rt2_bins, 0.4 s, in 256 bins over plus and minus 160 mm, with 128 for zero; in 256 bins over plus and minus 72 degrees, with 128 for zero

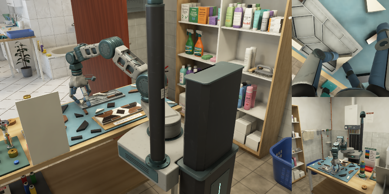R 688 60 895, -3 1 -100, 12 99 0, 22, tips 0 -20 158, 115 0 145, 0 21 158, -119 0 143. Base. Camera -563 653 1510, 68 -60 -42, -67 -74 -3

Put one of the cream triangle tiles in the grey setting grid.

0 128 128 128 128 128 128 206 128 123 129 128 128 128 128 134 129 128 128 128 128 128 128
